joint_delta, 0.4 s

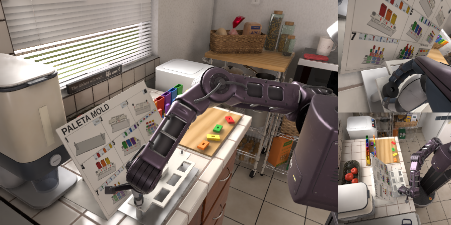R joints 108 -20 -135 69 106 -82 144, 501 77 79, 0 1 -100, 41 -91 -1, 27, tips 12 20 104, 20 59 105, 6 59 105, -9 36 47, -18 35 42. Torso joints 729. Base. Camera 292 555 643, 23 -85 -48, -96 -28 3

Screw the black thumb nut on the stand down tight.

R493622588704222569373504t500498500i500501500m500503500r500498505l500498504 B500500500
